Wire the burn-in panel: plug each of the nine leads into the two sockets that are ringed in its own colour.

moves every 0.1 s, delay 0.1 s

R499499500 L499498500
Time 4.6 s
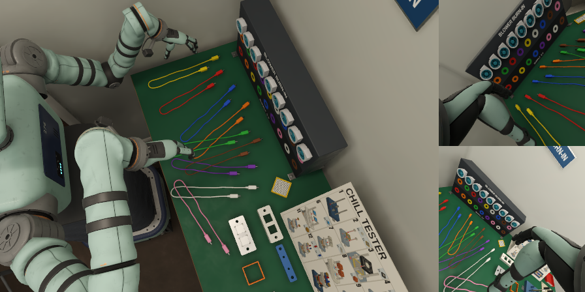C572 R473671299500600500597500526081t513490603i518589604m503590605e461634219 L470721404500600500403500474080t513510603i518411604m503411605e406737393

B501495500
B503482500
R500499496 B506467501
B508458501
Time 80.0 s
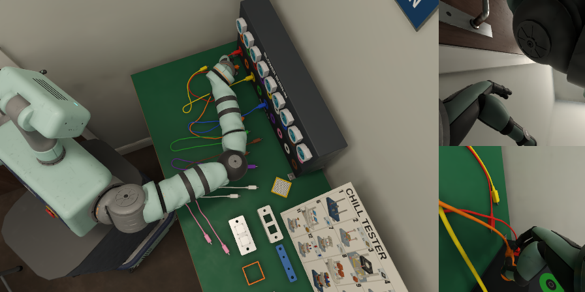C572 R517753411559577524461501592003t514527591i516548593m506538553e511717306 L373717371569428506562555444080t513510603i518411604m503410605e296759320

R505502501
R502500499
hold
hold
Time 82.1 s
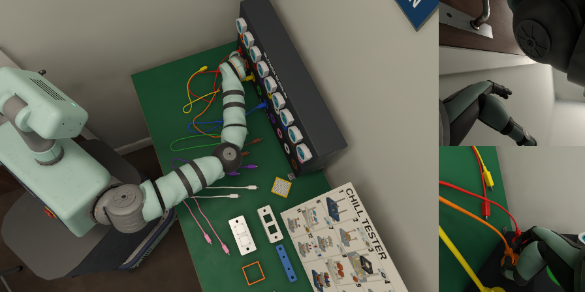C572 R525754415554582520465500594003t515528591i516548593m506538553e508717312 L372717370569428506562555444080t513510603i518411604m503410605e296760321

R505499499t501507497i501492496
R501499499500500500500t500499500i500501500
R500499499t500499500
R499498498t499498500i499502500
R494495497t500497500i500502500
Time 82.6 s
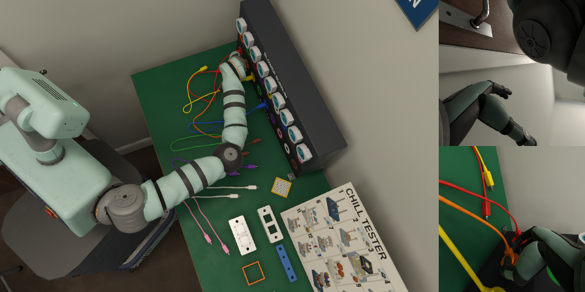C572 R526754415554582520465500594004t516527591i516549593m506538553e508717312 L373717371569428506562555444080t513510603i518411604m503410605e296760321

R488491495t499494501i499507499m500500501
R479485492500503499500t499492500i499510498m500499505e503491496
R472483492500507498500t499495500i499508498m500499506
R468489497500512497500t499499499i499503499m500499506
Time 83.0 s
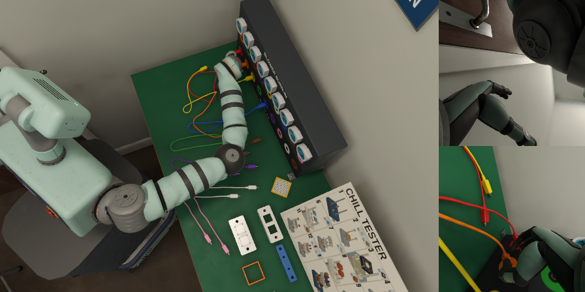C572 R520751413555581519467500594012t515521591i515555593m506537554e509715310 L373717370569428506562555444080t513510603i518411604m503410605e296759321

R467499502501516496500m500500505
R471509506501516496500
R478515507501514496500
R487515504500508498500
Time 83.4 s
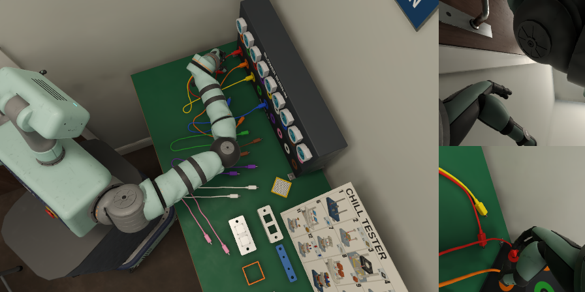C572 R507751414562578508488500599015t514520591i514559592m506536561e505715317 L373717370569428506562555444080t513510603i518411604m503410605e296759320

R494512500500503500500
R498506498
hold
R500499499
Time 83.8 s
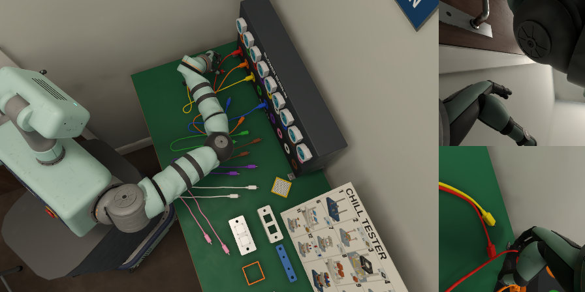C572 R504756415564577503496500600015t514520590i514558592m506537562e502719321 L373717370569428506562555444080t513510603i518411604m503410605e296759320

hold
R500499499
R500502499
R500508498500501499500
R500515498500502499500
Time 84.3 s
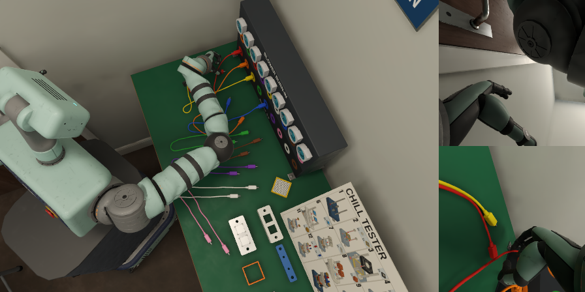C572 R504759415564576502496500600015t514520590i514558592m506537562e501720321 L373717370569428506562555444080t513510603i518411604m503410605e296759320

R500519499500503500500
R500516499
R500510498
R499504498
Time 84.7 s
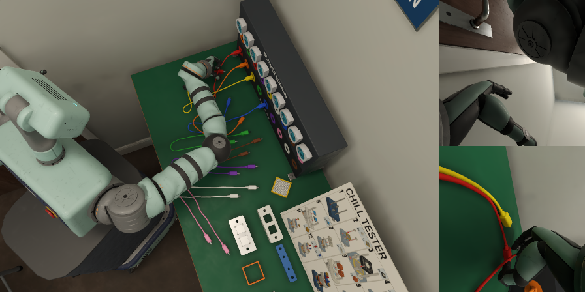C572 R504766414564576500499500600015t514520590i514558592m506537562e500724321 L373717371569428506562555444080t513510603i518411604m503410605e296759320

R499500499
hold
Rt500503500i500497500
Rt500505500i500495500
hold
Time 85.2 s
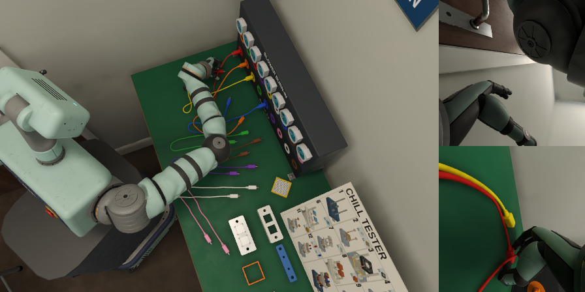C572 R504766414564576501499500600013t514521591i514557592m506537562e500724321 L372717370569428506562555444080t513510603i518411604m503410605e296759320

Ri501495500
Ri501495500
Rt500502500i500495500
Rt500502500i500495500
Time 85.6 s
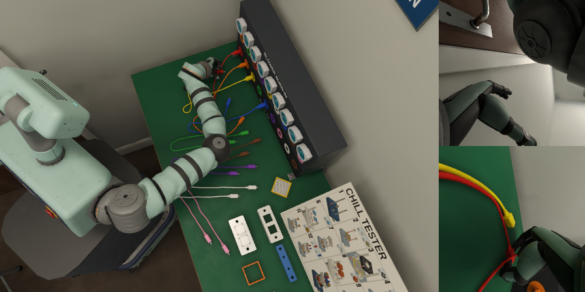C572 R504766414564576501499500600006t514525591i515551592m506537562e500724321 L373717370569428506562555444080t513510603i518411604m503410605e296759320

Rt500503500i500495500
Rt500499499i500499499
R500499499t501508496i502491495m499500499
Rt503518490i504483488m500500497
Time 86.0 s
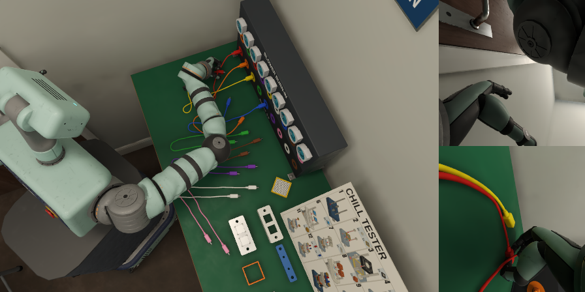C572 R504766414564576501499500600005t514526591i515549592m506537562e500724321 L372717370569428506562555444080t513510603i518411604m503410605e296759320

Rt503523486i505479484
Rm500500497
Rm500500497
Rt504523485i505479483
Ri505478483m500500497
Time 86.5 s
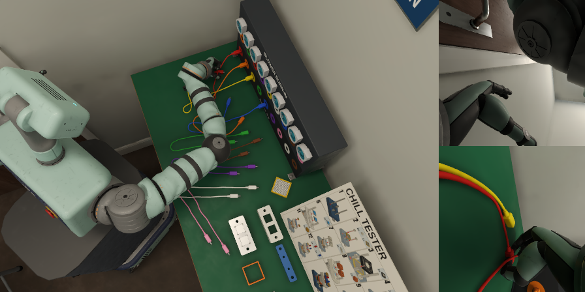C572 R504766414564576501499500600003t514527591i515548592m505537558e499724321 L372717370569428506562555444080t513510603i518411604m503410605e296759320

hold
hold
R500493499t503524484m500500498
R500485498
R501472495500497500500e509484495
